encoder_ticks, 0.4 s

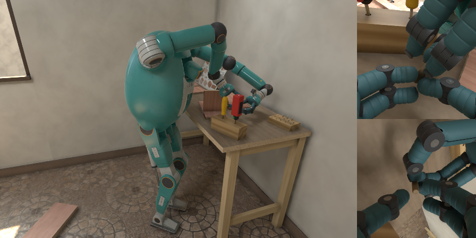R joints 127 -10 -118 92 71 -63 119, 393 145 868, 68 -5 -73, 70 35 62, 14, tips 0 -17 146, 12 15 147, -12 15 146. L joints 65 43 -78 52 -35 93 154, 410 147 836, -58 -70 -42, -79 61 7, 0, tips 0 10 129, 12 -7 130, -12 -5 129. Torso joints 484. Base. Camera 457 -1122 1325, -30 86 -41, 94 33 1
3489,1939,710,3093,2852,1326,3405,14,0,-17,146,12,15,147,-12,15,146,2790,2538,1165,2638,1653,3105,3795,0,0,10,129,12,-7,130,-12,-5,129,484,0,0,2048

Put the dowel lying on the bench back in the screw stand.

3483,1937,706,3087,2848,1329,3403,15,0,-17,146,12,15,147,-12,15,146,2790,2538,1165,2638,1653,3105,3795,0,0,8,129,12,-3,128,-12,-5,130,484,0,0,2048
